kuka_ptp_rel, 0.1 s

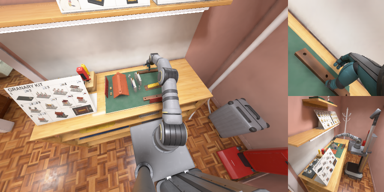R joints 16 66 13 50 -12 28 -3, 705 -92 64, 0 0 -100, 100 -6 0, 45, tips 12 10 105, 18 68 105, 3 69 105. Torso joints 577. Base. Head -15 58. Camera 7 141 715, 51 -14 -85, -26 -97 0

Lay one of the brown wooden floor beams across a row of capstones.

PTP_REL {A1 -0.10, A2 0.07, A3 -0.19, A4 0.17, A5 0.01, A6 -0.31, A7 0.30}
